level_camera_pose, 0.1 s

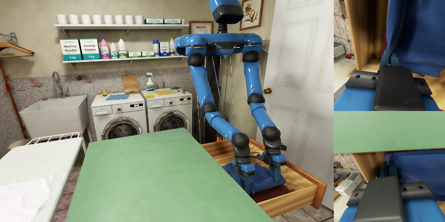R 341 606 627, 8 95 -29, -29 30 91, 5. L 518 606 687, 9 95 -29, -28 31 91, 8. Base. Camera 697, -1 32 95, 100 4 0
R585651407508595471471530591005 L629651422509595471472531591008 B500500500

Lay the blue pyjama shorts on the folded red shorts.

R585652406508595471471530591000 L630652421509595471472531591006
